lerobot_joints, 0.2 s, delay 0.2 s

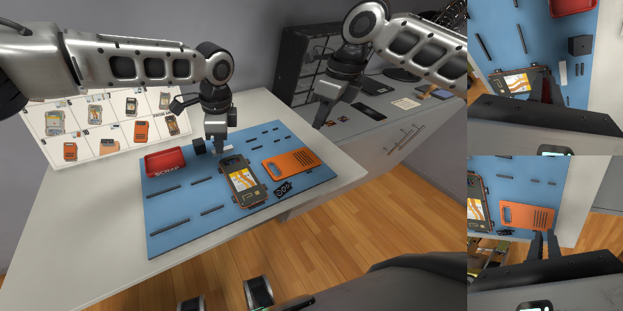R joints 81 67 -67 108 91 -105 9, 407 -328 140, 0 0 -100, 50 -86 0, 11. L joints 102 -1 -106 75 106 -78 -32, 444 -68 83, 0 0 -100, 97 -25 0, 12. Torso joints 383. Base. Head -15 47. Camera 117 -20 405, 65 -17 -74, -26 -97 0
{"right_j1.pos": 81.3, "right_j2.pos": 67.5, "right_j3.pos": -67.3, "right_j4.pos": 107.6, "right_j5.pos": 91.2, "right_j6.pos": -105.0, "right_j7.pos": 9.4, "right_grip.pos": 10, "left_j1.pos": 102.4, "left_j2.pos": -1.3, "left_j3.pos": -105.8, "left_j4.pos": 74.8, "left_j5.pos": 106.4, "left_j6.pos": -78.3, "left_j7.pos": -31.7, "left_grip.pos": 11, "t1.pos": 383.1, "forward.pos": 0.0, "left.pos": 0.0, "turn_left.pos": 0.0, "pan.pos": -14.9, "tilt.pos": 47.5}

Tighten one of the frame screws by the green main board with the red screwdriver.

{"right_j1.pos": 81.3, "right_j2.pos": 67.5, "right_j3.pos": -67.3, "right_j4.pos": 107.6, "right_j5.pos": 91.3, "right_j6.pos": -105.0, "right_j7.pos": 9.4, "right_grip.pos": 10, "left_j1.pos": 105.8, "left_j2.pos": -2.3, "left_j3.pos": -110.3, "left_j4.pos": 74.9, "left_j5.pos": 111.5, "left_j6.pos": -74.9, "left_j7.pos": 20.0, "left_grip.pos": 0, "t1.pos": 382.6, "forward.pos": -0.1, "left.pos": -0.1, "turn_left.pos": 0.0, "pan.pos": -15.0, "tilt.pos": 47.4}
